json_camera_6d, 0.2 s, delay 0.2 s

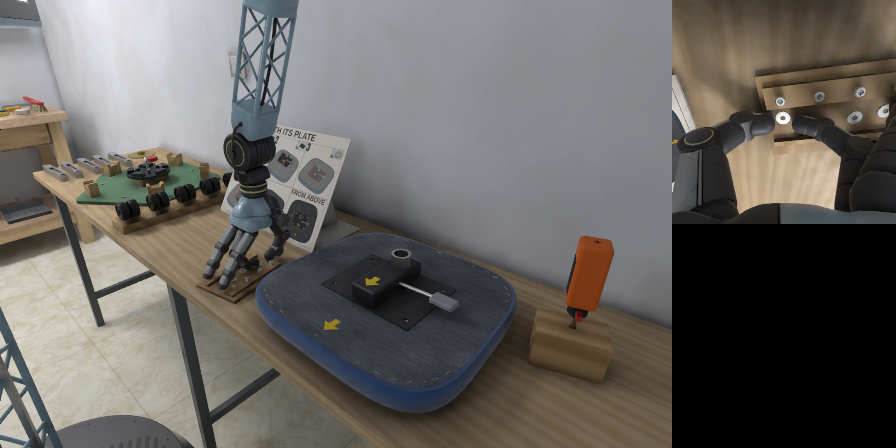R -178 92 980, 1 90 43, -69 32 -65, 19, tips 0 -23 158, 30 125 157, 0 20 160, -30 124 157. Base. Camera 1288, -2 -91 -43
{"arm": {"position": [-0.178, 0.092, 0.980], "rotation": [0.728, 0.282, -0.625, -0.685, 0.319, -0.655], "gripper": 0.019, "thumb": [0.000, -0.023, 0.158], "index": [0.030, 0.125, 0.157], "middle": [0.000, 0.020, 0.160], "ring": [-0.030, 0.124, 0.157]}, "base": [0.000, 0.000, 0.000]}

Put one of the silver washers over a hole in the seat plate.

{"arm": {"position": [-0.177, 0.092, 0.980], "rotation": [0.729, 0.282, -0.624, -0.685, 0.320, -0.655], "gripper": 0.009, "thumb": [0.000, -0.018, 0.158], "index": [0.030, 0.125, 0.157], "middle": [0.000, 0.014, 0.160], "ring": [-0.030, 0.124, 0.157]}, "base": [0.000, 0.000, 0.000]}
